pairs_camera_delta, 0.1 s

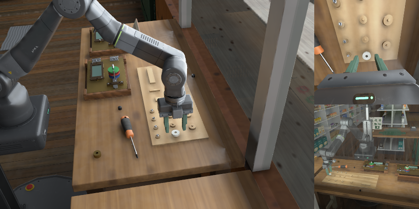R 64 80 1163, 5 79 62, 99 -13 9, 48. Base. Camera 815, -4 -79 -61

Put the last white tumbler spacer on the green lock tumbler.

position x=+1 y=+11 z=+7 rotation rx=+0.0 ry=+0.1 rz=-0.1 grip=-6
